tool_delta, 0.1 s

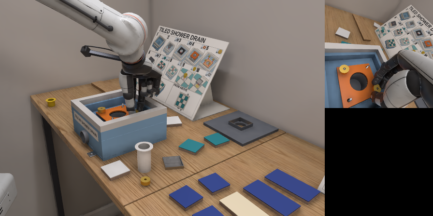R -85 396 870, -2 100 0, 19 1 98, 14, tips 22 49 176, 34 83 177, 9 84 177, -14 58 83, -30 58 75. Base. Camera 492, 0 41 91, 100 -1 0

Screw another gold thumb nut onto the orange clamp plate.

R501500500499498527486t502515495i499493498m499491496r500501498l500501498 B500500500
